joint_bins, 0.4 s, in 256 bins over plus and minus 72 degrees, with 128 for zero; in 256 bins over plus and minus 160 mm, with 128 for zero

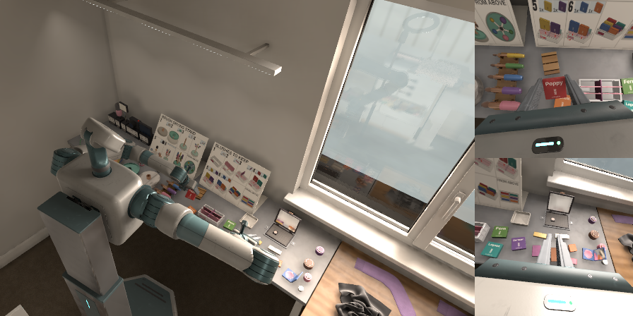R joints 46 94 -98 133 -15 -50 -76, 437 -535 186, 74 -19 -65, -17 -98 8, 13. L joints 61 12 -93 101 33 -85 -85, 591 -48 111, 46 -4 -89, 4 -100 6, 57. Torso joints 825. Base. Camera -530 -797 1560, 69 30 -65, 47 -88 9

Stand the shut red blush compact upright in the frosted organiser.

128 128 128 128 128 128 128 25 123 116 109 129 79 116 144 95 128 128 128 128
